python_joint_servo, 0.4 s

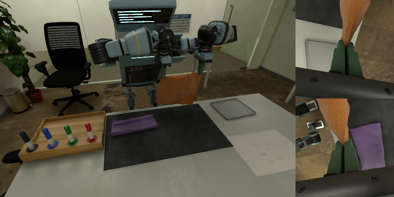R joints 138 3 -79 93 106 -100 3, 415 63 1005, 0 0 -100, 100 -1 0, 3. L joints 157 61 -101 121 114 -98 150, 410 280 1006, 0 1 -100, -100 0 0, 3. Torso joints 324. Base. Camera 1128 -147 1351, -82 14 -55, 18 98 -2
right.servo_j([2.404, 0.051, -1.382, 1.615, 1.845, -1.751, 0.057])
right.gripper.move(0.003)
left.servo_j([2.749, 1.060, -1.771, 2.110, 1.990, -1.713, 2.624])
left.gripper.move(0.003)
torso.move(0.324)
base.move(0.000, 0.000, 0.000)

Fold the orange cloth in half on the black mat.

right.servo_j([2.473, 0.049, -1.389, 1.600, 1.911, -1.748, 0.052])
right.gripper.move(0.005)
left.servo_j([2.734, 1.059, -1.683, 2.093, 2.030, -1.783, 2.646])
left.gripper.move(0.005)
torso.move(0.325)
